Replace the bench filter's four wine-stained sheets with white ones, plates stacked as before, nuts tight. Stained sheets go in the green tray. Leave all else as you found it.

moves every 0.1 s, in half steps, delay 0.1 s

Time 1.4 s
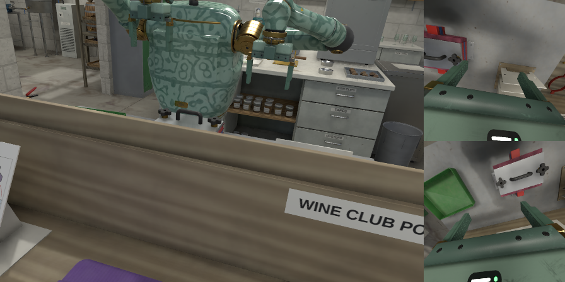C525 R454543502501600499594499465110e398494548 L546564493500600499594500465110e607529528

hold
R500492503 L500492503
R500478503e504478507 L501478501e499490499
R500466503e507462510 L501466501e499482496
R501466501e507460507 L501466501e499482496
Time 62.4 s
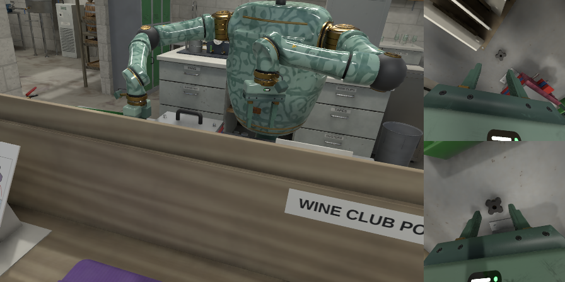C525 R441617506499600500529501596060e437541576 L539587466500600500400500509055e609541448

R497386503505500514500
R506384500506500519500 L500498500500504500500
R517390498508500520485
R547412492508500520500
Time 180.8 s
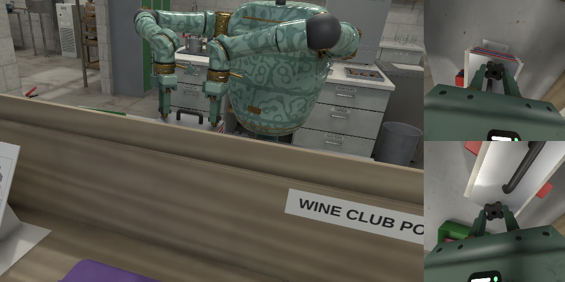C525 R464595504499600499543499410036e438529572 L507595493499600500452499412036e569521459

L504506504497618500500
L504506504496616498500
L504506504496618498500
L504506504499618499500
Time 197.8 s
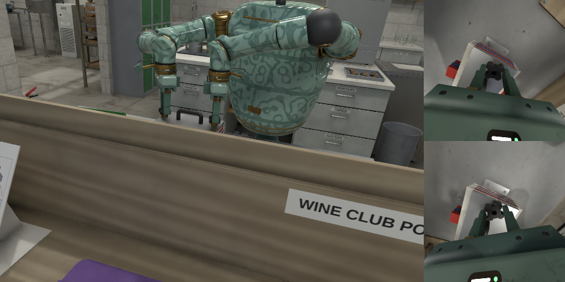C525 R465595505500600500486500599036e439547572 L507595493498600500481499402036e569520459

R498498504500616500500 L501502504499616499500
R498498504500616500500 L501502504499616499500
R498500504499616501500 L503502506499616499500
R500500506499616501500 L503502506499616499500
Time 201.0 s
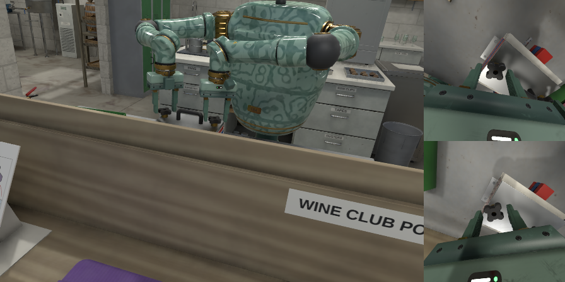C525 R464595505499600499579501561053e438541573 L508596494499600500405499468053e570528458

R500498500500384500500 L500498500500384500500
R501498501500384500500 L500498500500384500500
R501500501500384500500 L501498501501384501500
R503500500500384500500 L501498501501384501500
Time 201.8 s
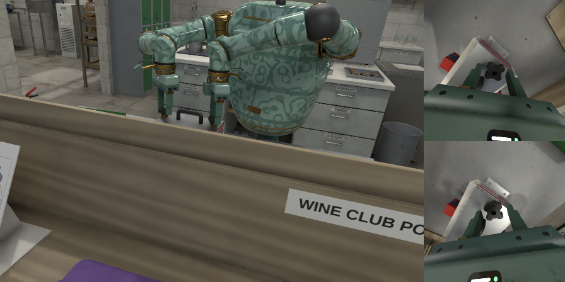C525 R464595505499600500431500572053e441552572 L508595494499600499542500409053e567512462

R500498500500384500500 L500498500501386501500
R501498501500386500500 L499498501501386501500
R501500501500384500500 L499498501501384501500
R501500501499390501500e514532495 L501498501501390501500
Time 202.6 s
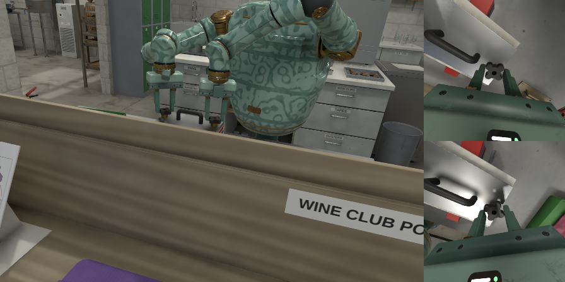C525 R464595505500600499409500459036e444560572 L507595494499600499600501509036e564500470

R501500501500542500500 L503500500500542500500
R501500501500588500500 L503500500499588499500
R501500501500612500500e489474502 L503502500499612499500
R501500501500614500500 L503502500499616499500
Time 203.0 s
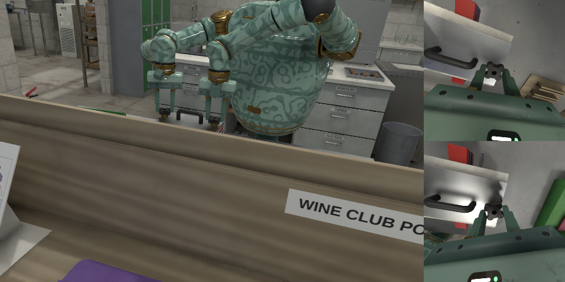C525 R464595505500600499400500507036e442557572 L507595494499600499592501461036e565505466

R500500500500616500500 L503502500499616499500
R500500500500616500500 L501502501499616499500
R499500501500614500500 L501502501497616497500
R499500501499614499500e494478503 L501502501497616497500
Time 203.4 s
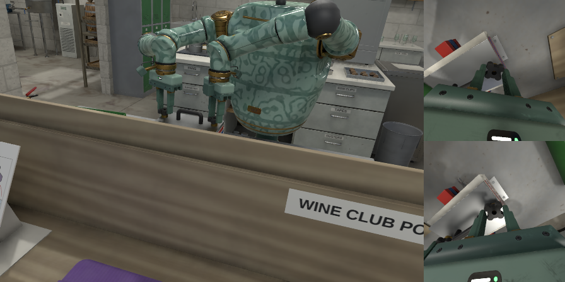C525 R464595505499600500438500579036e440550572 L508595493498600500533500406036e568514461

R499502501499616499500 L500502503497618497500
R499502501499616499500 L500502503497618497500
R498502504499614499500 L501502504497616497500
R498502504499616499500 L501504504499618499500
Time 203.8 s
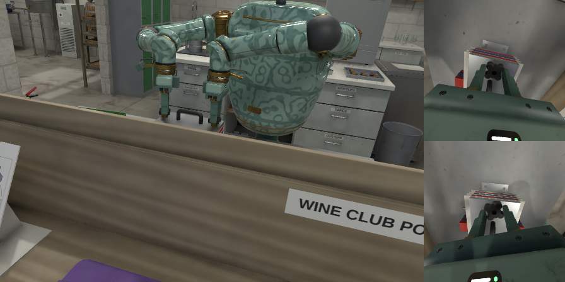C525 R465595505500600500517500599036e439545572 L507595493499600500452499412036e569522459

R498502504500616500500 L501504504499618499500
R498502504500616500500 L503504506499618499500
R498502504500614500500 L503504506499616499500
R498502507501616501500 L503504506500618500500
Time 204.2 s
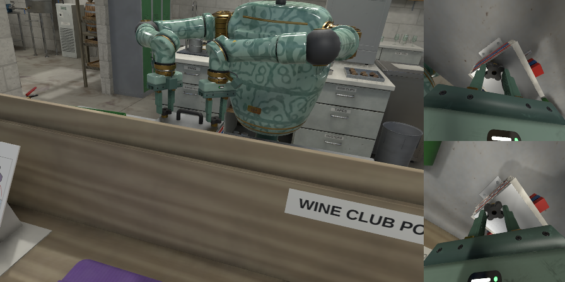C525 R464595504500600499585500553036e438539572 L507595493499600499403499477036e570530458

R498502507501616501500e499482499 L504504507501616499500
R498502507500614500500 L504504507500616497500
R500502508500616500500 L504504507500618497500
R501502507501614499500 L505504509500618497500
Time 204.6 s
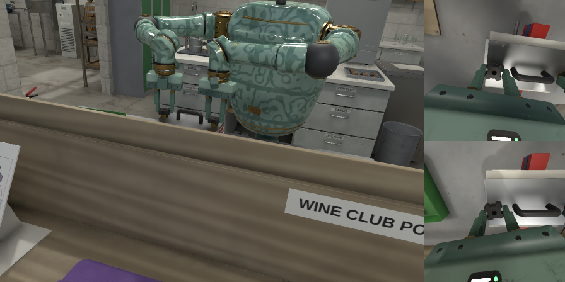C525 R464595504499600498596500473036e438535572 L507595493498600499417499556036e571537457

R501502507501616499500 L507504507499618496500
R501502507501608499500 L507504507499610496500
R501502507501578499500 L507504507499580496500
R501502507501544499517 L507504507499546496517
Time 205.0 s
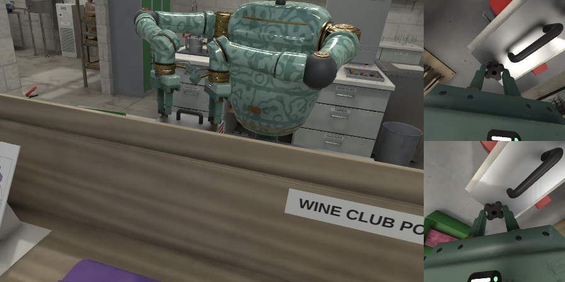C525 R464595504499600499553500415036e438530571 L507595493497600500477500597036e571544458

R501502507501520499500 L508504506499522496500
R503502506501502499500 L503500503499504499500
R501498501500458500500 L500498500500460500500
R501498499500414500500 L499498499500414500500e497478497
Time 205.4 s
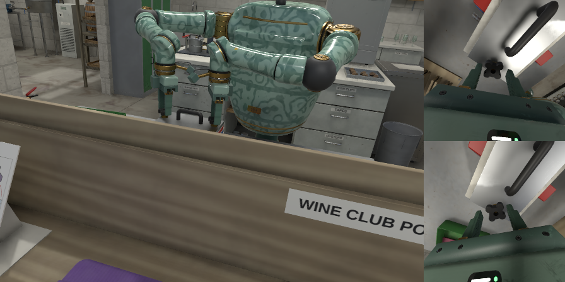C525 R464596505499600500555500417053e438530572 L508596494499600499475500597053e571544458

R501498499500390500500 L501498499500390500500
R501500501501384499500 L501500501500384500500
R501500501500384500500 L501498501501384501500
R501500501500384500500 L500498500501384501500
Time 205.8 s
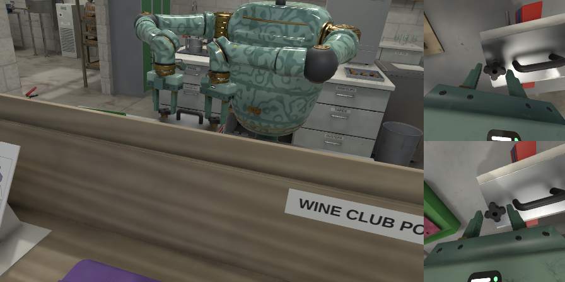C525 R464596505500600499599500483053e438535572 L508596494499600499412499548053e571537457

R501498501500386500500 L500498500501386501500
R500498500500384500500 L500498500501386501500
R500500500500384500500 L501498501501384501500
R500500500500384503500 L501498501500384500500
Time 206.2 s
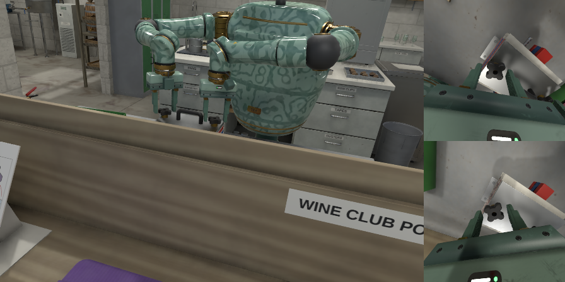C525 R464595505500600500579500562053e438540573 L508596494499600500405499467053e570529458

R503500500500386503500e504530502 L500500500500386500500
R503500500500384500500 L500498500501384501500
R501500501500384500500 L500498500501384501500
R500498500500386500500 L501498501501386501500
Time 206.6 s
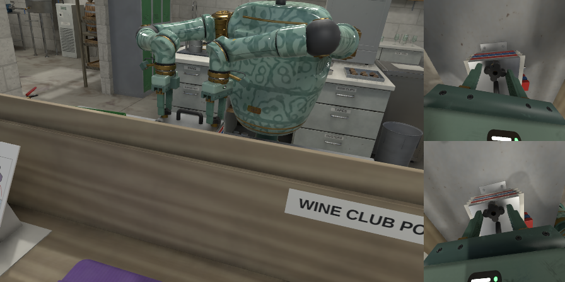C525 R464596505500600500517500599053e439545573 L508596494499600499451499413053e569523459

R500498500499386501500 L501498501501384501500
R500500500499384501500 L501498501501384501500
R500500500500384503500e509532497 L500498500501384501500
R500498500501384501500 L499498501501386501500
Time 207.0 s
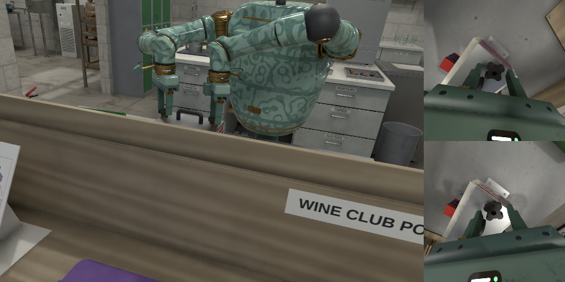C525 R464596505500600499431500572053e440551573 L508596494499600499542500409053e567512462

R501500501500384500500 L500500500501384501500
R501498501500384500500 L501498501501384501500
R501500501500386500500 L501498501501384501500
R500498500499392501500e514532498 L500498500501392501500
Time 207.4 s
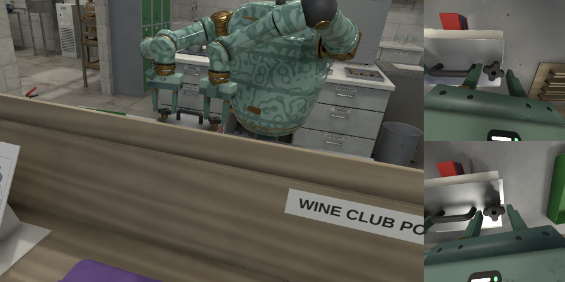C525 R464596505500600500400500496053e442557572 L508596494499600499596501471053e565504467

R500500500499424501500 L500498500500424500500
R500500500500458500460 L500498500500458500460
R501500501501480501460 L501500501500480500460
R503498500500488500460 L503500500500490500460
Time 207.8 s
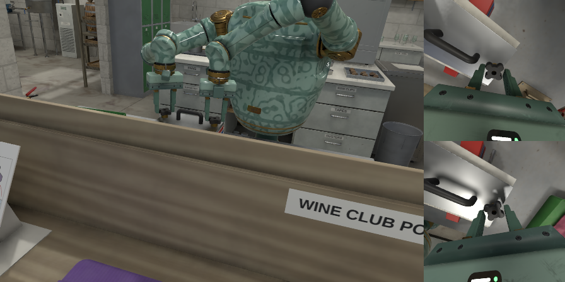C525 R464596505500600500409500459036e444561572 L507596494499600499599501510036e563500470

R503498500500494500490 L503500500500496500500
R503498500500498500490
R503498500500500500490
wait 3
R503498500500546500500 L503500500500546500500
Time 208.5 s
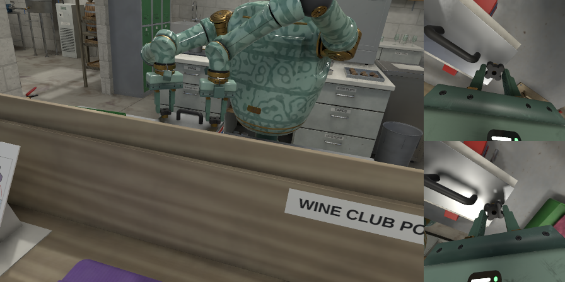C525 R464596505500600500410500456036e444561572 L507596494499600499599501512036e563500470

R503498500500594500500 L503500500499594499500
R503500500500614500500 L503500500499614499500
R500500500500616500500e490474501 L503500500499616499500
R500500500500616500500 L501502501500616497500
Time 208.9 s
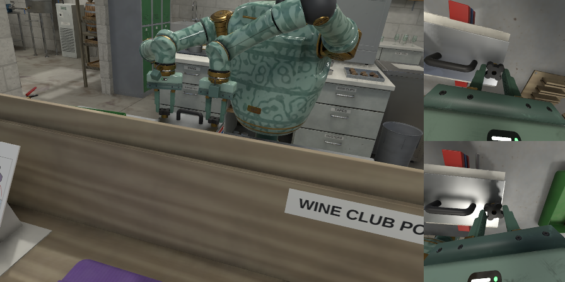C525 R464596505500600499402500518036e442555572 L507596494498600499587501451036e566508465

R500500500500616500500 L501502501500614497500
R500500500500616500500 L501502501497614497500
R499500501499614499500 L501502501497614497500
R499500501499614499500e494480503 L501502501497616497500
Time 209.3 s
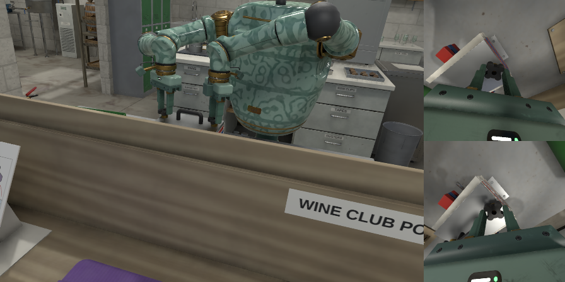C525 R465596505499600500447500585036e440549572 L508595493498600499523500403036e568516460

R499500501499616499500 L501502504499616499500
R497500503500616500500 L501502504499616499500
R497500503500616500500 L501502504499616499500
R498500504500616500500 L501502504499616499500
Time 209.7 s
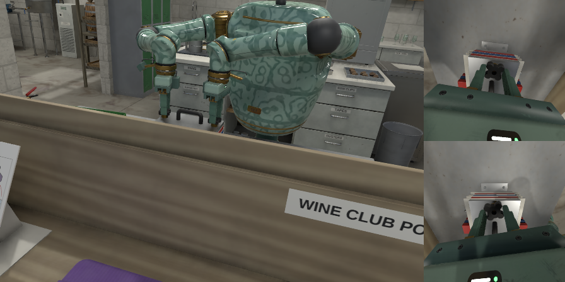C525 R465596505500600500517500598036e439545572 L507595493499600500451499413036e570523459

R497500506500616500500 L503502506499616499500
R497500506500616500500 L503502506499616499500
R498500507500616500500 L503502506499616499500
R498500507500614500500 L504502507499614499500
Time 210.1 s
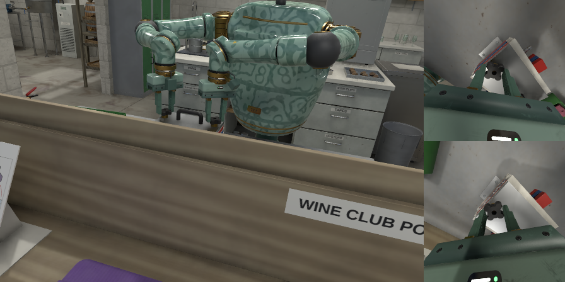C525 R464596504500600499585501553036e438539572 L507595493499600500402499478036e570530457

R500500508500614500500e499482501 L504504507499616499500
R500500508501616499500 L504504507499616499500
R500500508501616499500 L505504509500616497500
R501500507501614499500 L507504507499616496500
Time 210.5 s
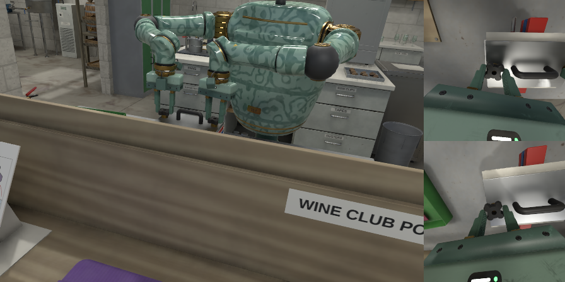C525 R464596504499600499593500462036e438533572 L507595493498600499424499565036e571540457

R503500509501608499500 L507504507499610496500
R503500509501576499500 L507504507499578496500
R503500509501542499517 L507502507499542496517
R503500509501520499500 L507502504497520497500e497512503
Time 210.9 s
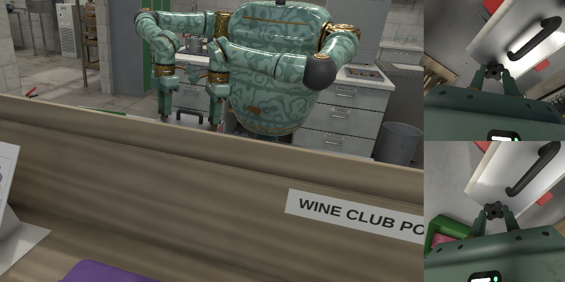C525 R464596504499600499553500415036e438530571 L507595493498600500477500597036e572544458

R504500507501504499500 L504502504499504499500
R501498501500460500500 L501500501500460500500
R501500499500412500500 L500500500500414500500
R500500500500388500500 L500498500500390500500
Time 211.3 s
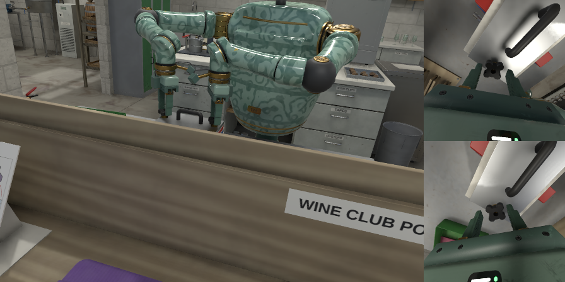C525 R464596505499600499562500422053e438531572 L508596494498600499467500594053e571543458

R501500501501386499500 L501498501500384500500
R501498501500386500500 L501498501501384501500
R501498499500384500500 L500498500501384501500
R500500500500384500500 L500498500501384501500
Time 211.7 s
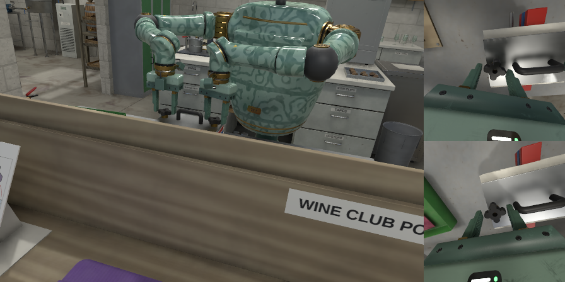C525 R464596505500600499600500493053e438536572 L508596494499600499408499539053e571535457

R501500501501386501500 L500498500501386501500
R501500501500386503500 L501498501501386501500
R501498499500384500500 L501498501500384500500
R500498500500384500500e504532502 L500498500500384500500
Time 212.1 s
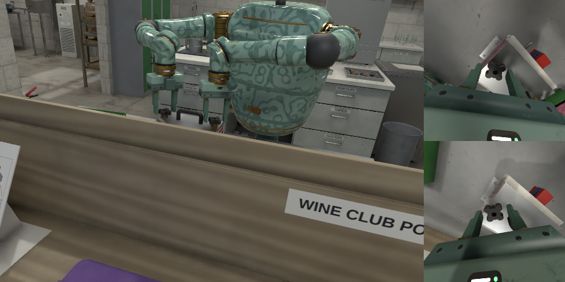C525 R464596505499600499572501570053e438541572 L508596494499600499409498458053e570527458

R500500500500386500500 L500498500501386501500
R501500501500384500500 L500498500501384501500
R501498501499384501500 L501498501501386501500e494472508
R500498500499386501500 L501498501501386501500
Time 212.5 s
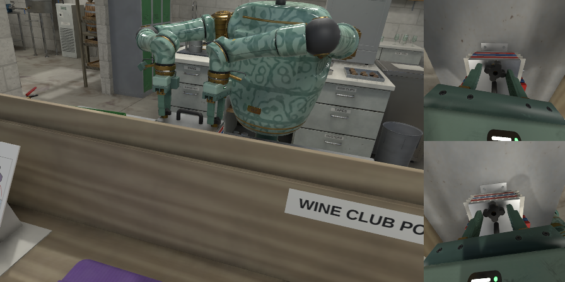C525 R464596505500600500496500600053e439547573 L507596494499600499471499404053e568519460

R500500500500386503500 L501500501501384501500
R500500500501384501500 L500500500501384501500
R501500501500384500500e510532499 L500498500501384501500
R501500501500386500500 L500498500501386501500
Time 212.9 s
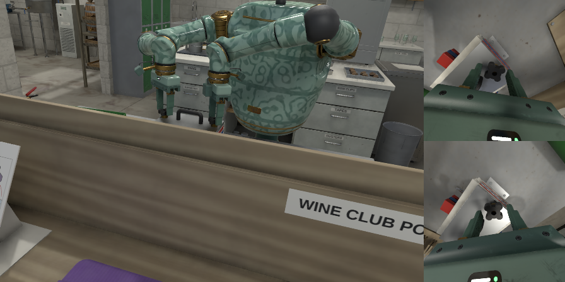C525 R464596505500600500423500564053e441553572 L508596494499600499551500414053e567512463

R501500501499384501500 L500498500501386501500
R500498500499384501500 L501498501501386501500
R500498500500392500500e511530495 L501498501500392500500
R500498500501422501500 L501498501500422500500
